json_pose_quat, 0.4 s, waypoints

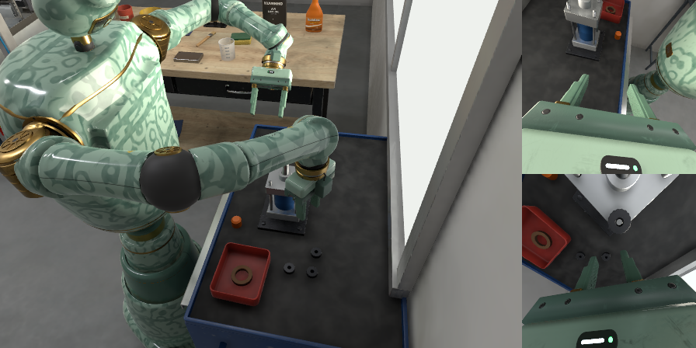R 523 -78 122, -1 0 -100, 52 86 -1, 40. L 363 225 152, -1 -77 -64, -100 0 1, 70. Base. Camera 575 -636 795, -19 68 -71, 97 22 -5
{"right": {"position": [0.523, -0.078, 0.122], "rotation": [0.005, -0.268, -0.964, 0.002], "gripper": 0.040}, "left": {"position": [0.363, 0.225, 0.152], "rotation": [0.302, 0.642, -0.640, 0.295], "gripper": 0.070}, "base": [0.000, 0.000, 0.000]}

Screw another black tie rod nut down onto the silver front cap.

{"right": {"position": [0.546, -0.109, 0.067], "rotation": [0.001, 0.191, -0.981, 0.000]}, "left": {"position": [0.362, 0.224, 0.151], "rotation": [0.306, 0.640, -0.637, 0.302]}}
